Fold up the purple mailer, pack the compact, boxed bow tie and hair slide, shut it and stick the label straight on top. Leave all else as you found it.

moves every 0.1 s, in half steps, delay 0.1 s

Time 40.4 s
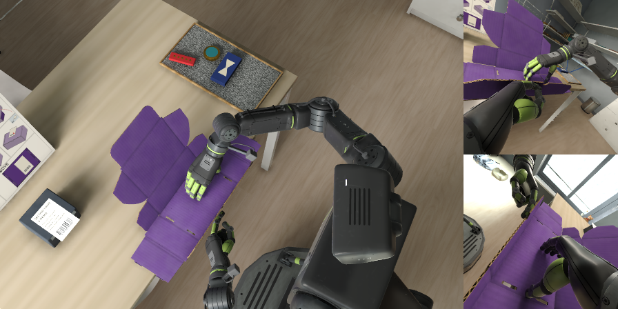C565 R501882396498600500444499417087t515496625i521598625m504598626r488599622l473595607e585842438 L521874360560544567573505432000t532422594i528394623m505460564r490462558l478463555e517852236

Rt499503500 L463494514473512521500i502494498
Rm500503500 L465496514475514521500i501494498
L465500514475514523500
L465504514475514525500i500493497
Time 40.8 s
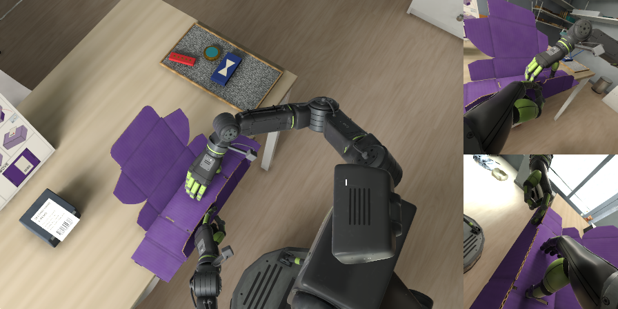C565 R501882397498600500444499417087t515496624i521598625m504598626r488599622l473595607e585842438 L514872362557565551565502424000t532422594i530393622m505460564r490462558l478463555e506849243

Rm501503500 L469506512479512521500i499492497
L479506509487506511500i499491497
hold
Rt498502500 Li498492497
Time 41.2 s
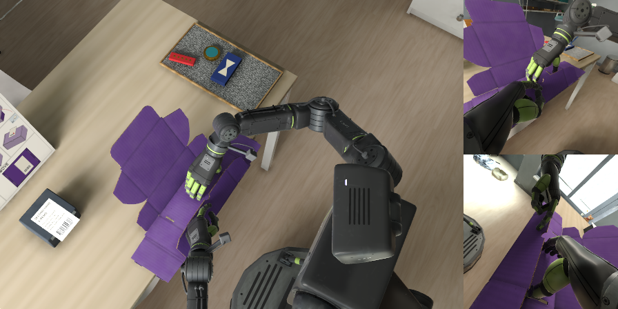C565 R501882397498600500444499417087t515496624i521598625m504598625r488599622l473595607e585841438 L509873363551578536559500419000t532422594i531391622m505460564r490462558l478463555e499846250

hold
L498504500502496498500i497494497
L510502497511492489500
Rm500502501 L519498487517488481500i497496498
